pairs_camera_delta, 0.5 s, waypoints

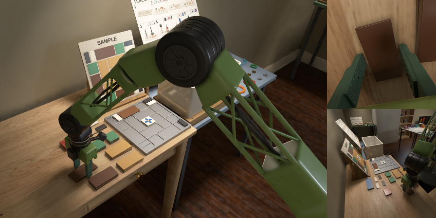R -286 218 1117, -9 79 61, 78 44 -45, 53. Base. Camera 890, 10 -79 -61

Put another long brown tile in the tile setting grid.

position x=+0 y=+0 z=+0 grip=-17 | base forward=+0 left=+0 turn_left=+0.0
